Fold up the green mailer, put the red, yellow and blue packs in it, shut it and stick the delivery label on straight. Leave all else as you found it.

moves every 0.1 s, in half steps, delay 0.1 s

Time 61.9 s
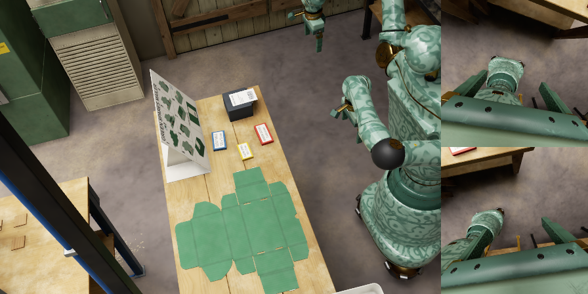C550 R555803626500600501476499597110e626738637 L573824521500600500476500597110e581766449

hold
R502492500 L502492500e506486501
R504476500e506486505 L504478500e514462503
R504460500500500502500e505468507 L504460500500500502500e524442504
R504450500e503456506 L504448500e526432505
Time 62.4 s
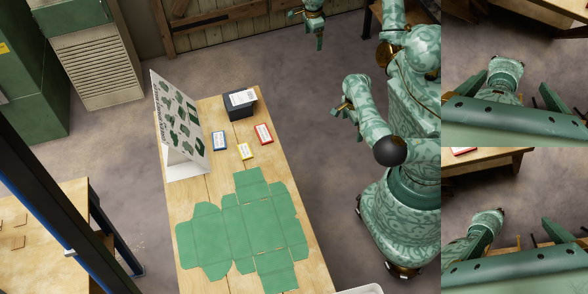C550 R555798626500600501476499597110e627735637 L574819521499600500476500597110e584759450

R504452500e500456504 L502452500e524440504
R498460500e495460508 L498460500e520448504
R496476500500500498500e491466511 L496476500500500498500e514460503
R498492500 Le506480503
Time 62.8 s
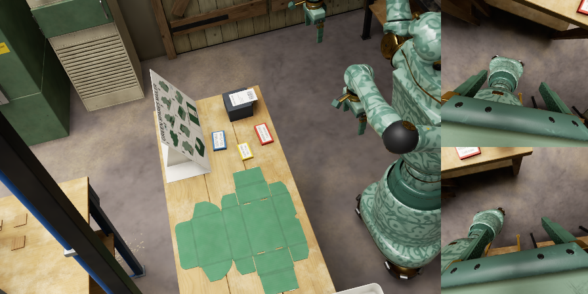C550 R556790626500600501476499597110e627728638 L574811521499600500476500597110e587750451

hold
hold
hold
hold
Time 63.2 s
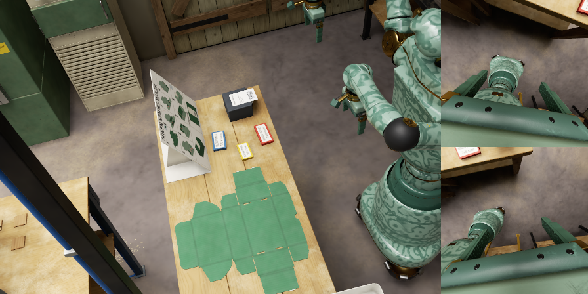C550 R555790626500600501476499597110e625726639 L573811521500600500476500597110e588748451

B501502500
B506508502
B513516505
B518523507
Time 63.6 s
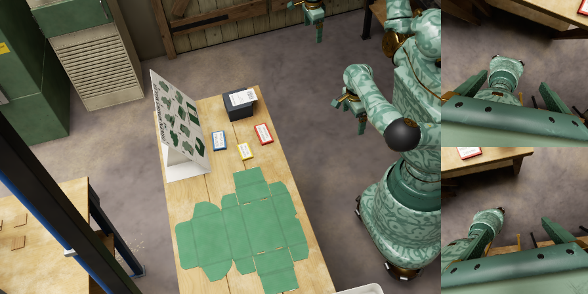C550 R553790623500600500475500597110e623726635 L572811517500600499475501597110e587748447

B521527508
B522528508
B519524507
B513517505
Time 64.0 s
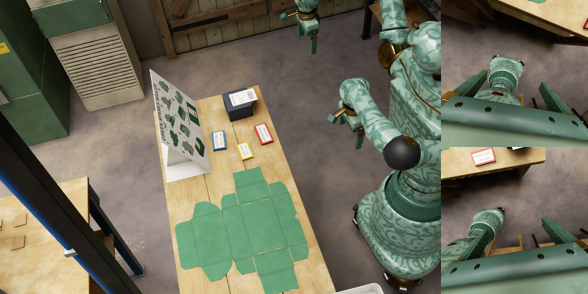C550 R546790608500600501474499596110e617726625 L567811503500600500473500596110e584748436

R502500502
L504498504
hold
hold
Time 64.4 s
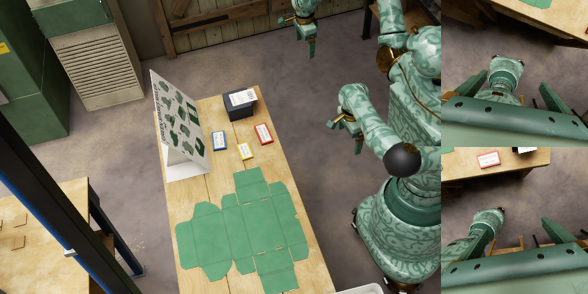C550 R544790604500600501473499596110e614726619 L566811500500600500473500596110e582748430

hold
hold
hold
hold
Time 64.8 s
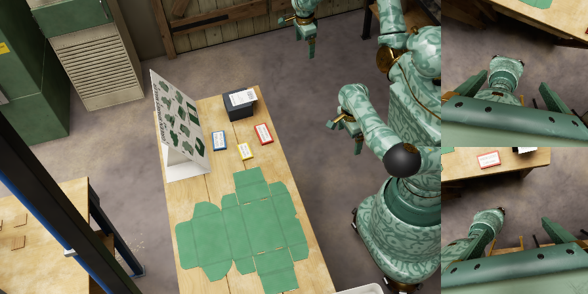C550 R544790604500600501473499596110e614726619 L566811499500600500473500596110e582748430

hold
hold
L502500500
L508500505504500496500
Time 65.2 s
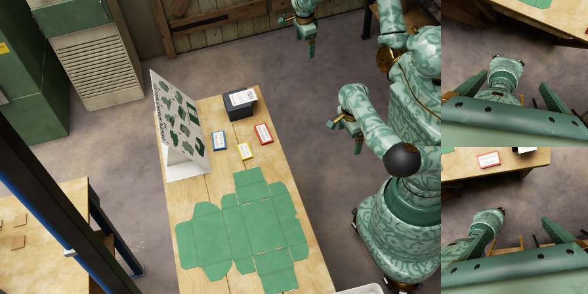C550 R544790604500600501473499596110e614726619 L566811499500600500473500596110e582748430

L517502514509502491500
L526502523516502486500e493520489
L537500534522504478500e491526489
L546494541531504471500e490536483
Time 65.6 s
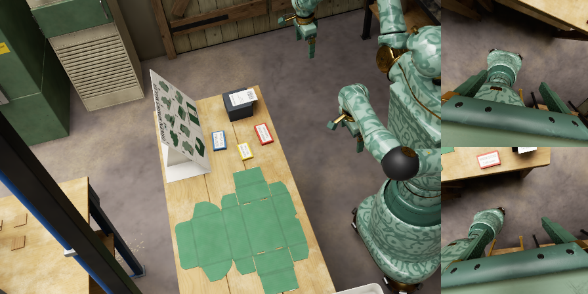C550 R544790604500600501473499596110e614726619 L571812504510599510474493596110e581751429

L555486548538502466500e488546479
L563474555544502460500e487560474
L566460559551500455500e487570474
L565442557557498450500e491576469
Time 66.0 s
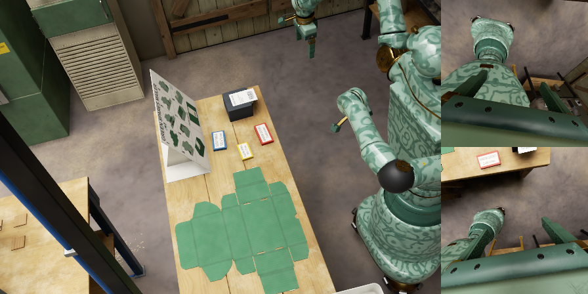C550 R544790604500600501473499596110e614726619 L581808514531589534472475593110e579759425

L557420552564496444500e496586465
L546398543570494441500e499598468
L529380529573488437500e505606468
L503368510575482433500e516608465
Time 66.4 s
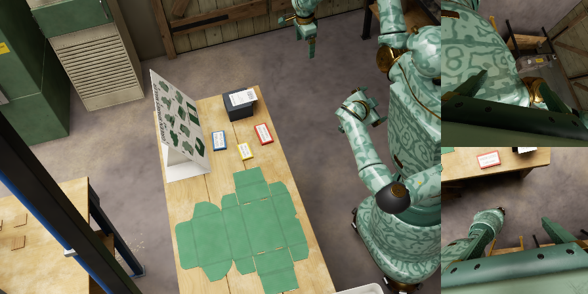C550 R544790604500600501473499596110e614726619 L592791524557547568454450573110e578776419

L473362489575478431500e526612466
L443366466574472427500e535618469
L412382441570466423500e545622470
L384408416565460420500e557620472
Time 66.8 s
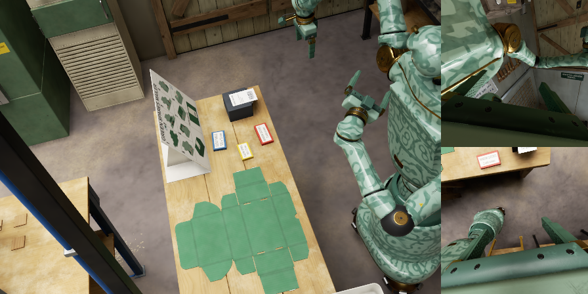C550 R544790604500600501473499596110e614726619 L585764521549479585419452535110e582797412

L364440395557458415500e569616475
L355480383549460413500e579610478
L354524374541462412500e586602483
L360564371533464411500e596594486
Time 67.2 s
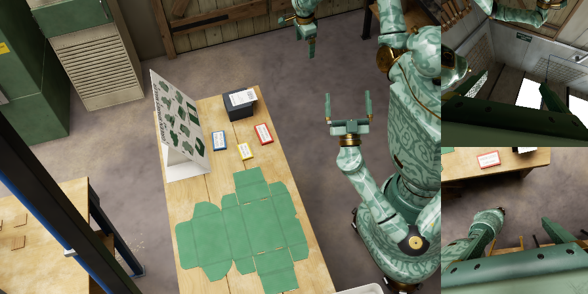C550 R544790604500600501473499596110e614726619 L557754499497433575400501498110e596819406

L376600375527470410500e602584488
L403628383521476412500e606572491
L430648396517482415500e607560493
L459658411512490419500
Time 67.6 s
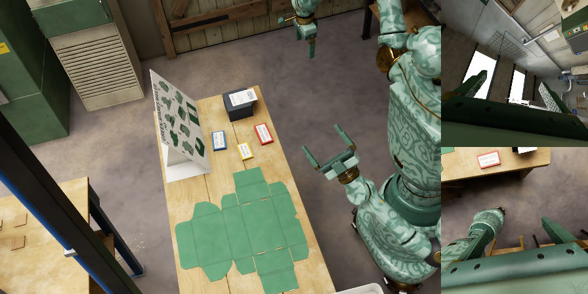C550 R544790604500600501473499596110e614726619 L534776474443441557422561484110e616835403

L487662428510496423500e607538497
L512654443509502429500e602530501
L533642457509508437500e597520500
L547626471508512445500e589510497
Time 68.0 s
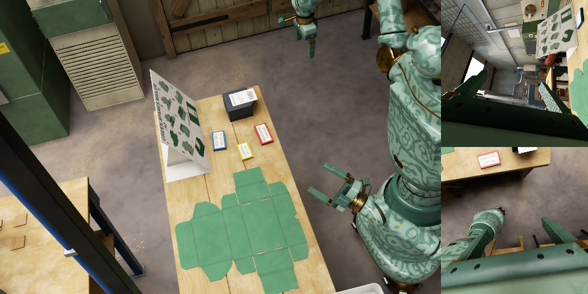C550 R544790604500600501473499596110e614726619 L534812459418479554469595490110e642843400

L558612480507514448500e583502498
L564594488509516455500e575496498
L567574495508518463500e565490495
L564558499507518469500e555488494
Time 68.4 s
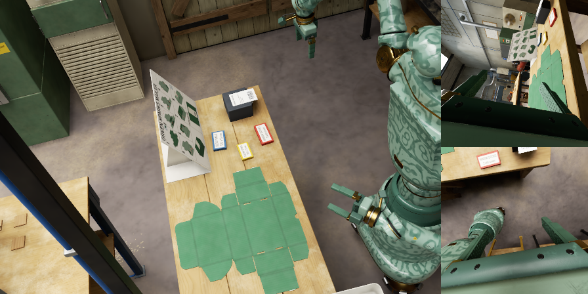C550 R544790604500600501473499596110e614726619 L545830456421500561498600498110e655843400

L558546502507516475500e547488495
L552534503506514479500e539488496
L544524503506512483500
L534516501505510488500
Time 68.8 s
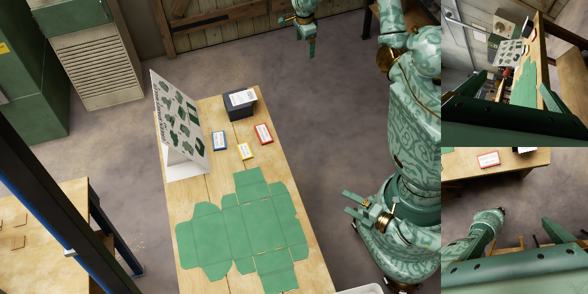C550 R544790604500600501473499596110e614726619 L557839456428510569516599502110e665841399

L524510502503506492500
L512506501
L504500500500502498500
hold
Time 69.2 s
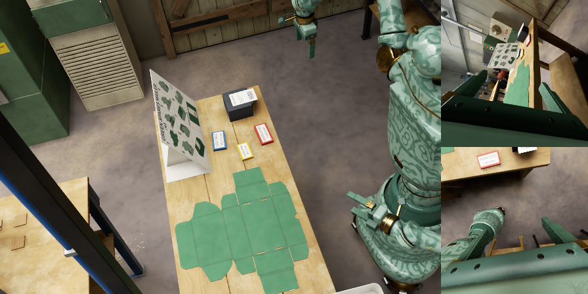C550 R544790604500600501473499596110e614726619 L561841457431512572521598503110e669839398

hold
hold
R502516496494494501500e501528526
R503534492487488505500e503556551
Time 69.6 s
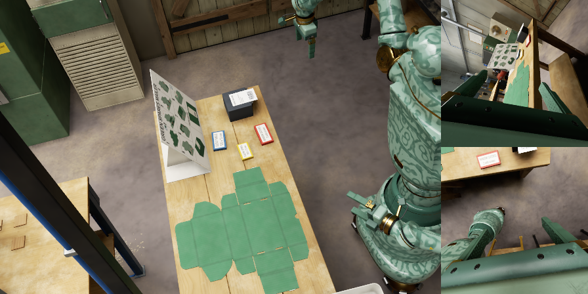C550 R544791604500600500472500596110e614727621 L561841457432512572521598503110e668839398

R499548490483486506500e502566557
R497552486481484506500
R494556481481482508500 L502500500
R490560479481482510500
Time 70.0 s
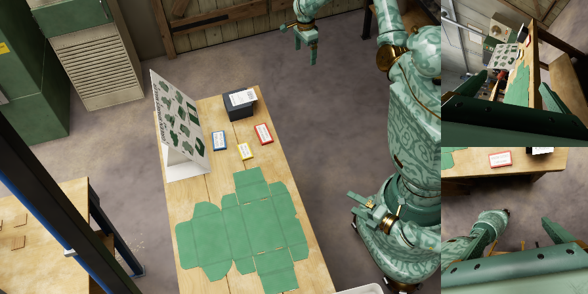C550 R544800601497599488462510592110e614738629 L561841457432512572521598503110e668839397

R484562476481484512500
R479566474481484512500
R469568471482486514500
R462572464482486514500
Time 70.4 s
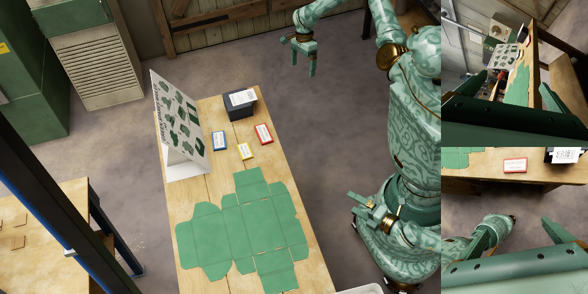C550 R540814596491596473450519585110e612751637 L562841457432512572521598503110e669839398

R452574457485488512500
R443576450489490513500
R432580441491494513500
R425580432493496511500
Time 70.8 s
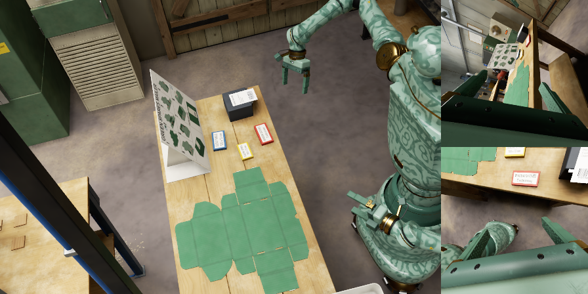C550 R529830587485592463441522578110e602766640 L561841457432512572521598503110e669839397

R418580421497500510500 L500500500
R413580411499506510500
R408576396503512510500
R405570384505516511500
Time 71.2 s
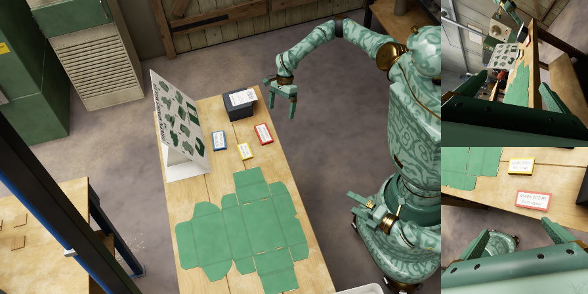C550 R512847570479590460440520577110e584794635 L561841457432512572521598503110e668839398

R408560374507520509500
R415552369509524509500
R424540363511528511500
R434530362511532511500
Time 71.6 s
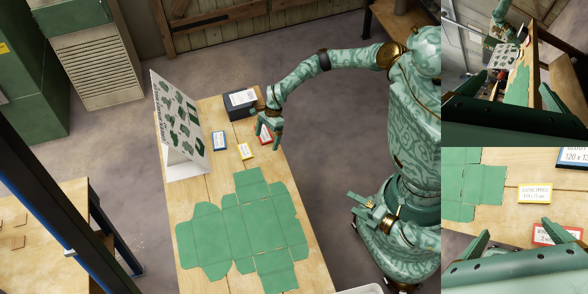C550 R493859543470590469450513586110e565816612 L561841457432512572521598503110e668839398

R449516366511536513500
R463506372511536513500
R476496383509534513500
R486490402507530513500
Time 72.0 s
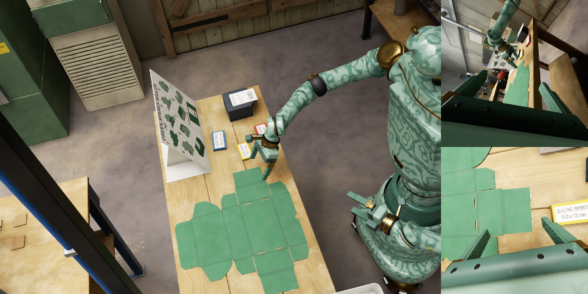C550 R483862516457589484471503596110e553823584 L561841457432512572521598503110e668839398

R494492441503520510500
hold
hold
R500500504
